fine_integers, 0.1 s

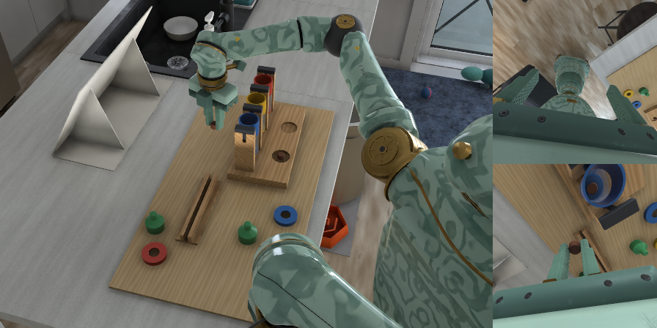R 269 -647 1098, 0 0 -100, -54 84 0, 19. L 436 49 1297, 0 0 -100, 0 -100 0, 110. Base. Camera 599 312 1983, -28 -64 -71, -92 40 0
26881,-64700,109829,8829,-30141,65,1949,43562,4904,129722,-31411,-20,10,11000,0,0,0

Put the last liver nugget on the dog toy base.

23298,-65563,111679,9614,-29898,59,1739,43507,4892,129739,-31415,-19,-3,11000,16,7,5
